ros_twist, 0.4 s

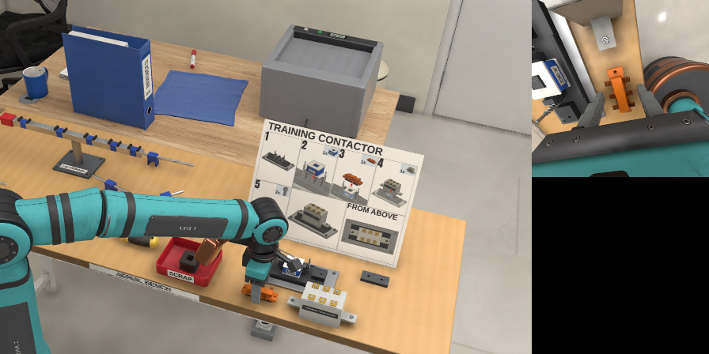R 453 -385 28, 0 0 -100, -99 -11 0, 58. Camera -531 -771 1230, 72 29 -63, 41 -91 6

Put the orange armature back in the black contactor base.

twist: {linear: {x: -0.001, y: 0.001, z: -0.003}, angular: {x: 0.00, y: 0.00, z: 0.00}}
gripper: {position: 0.058}
